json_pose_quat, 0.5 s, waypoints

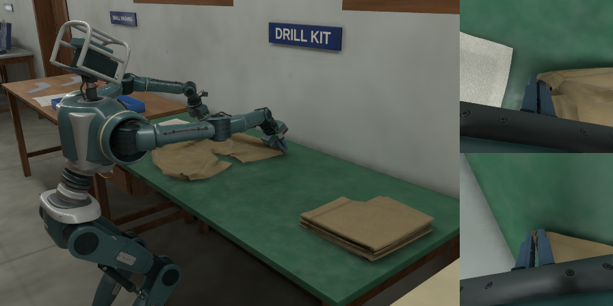R 747 -228 831, 58 0 -82, -82 3 -57, 7. L 654 245 846, 34 3 -94, 8 -100 0, 2. Base. Camera -539 -1602 1519, 55 76 -35, 80 -60 -4
{"right": {"position": [0.747, -0.228, 0.831], "rotation": [0.216, -0.663, 0.685, -0.210], "gripper": 0.007}, "left": {"position": [0.654, 0.245, 0.846], "rotation": [0.006, -0.984, -0.040, -0.172], "gripper": 0.002}, "base": [0.000, 0.000, 0.000]}

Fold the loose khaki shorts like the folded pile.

{"right": {"position": [0.749, -0.227, 0.821], "rotation": [0.208, -0.666, 0.687, -0.205], "gripper": 0.033}, "left": {"position": [0.658, 0.243, 0.828], "rotation": [0.007, -0.984, -0.041, -0.172], "gripper": 0.024}}
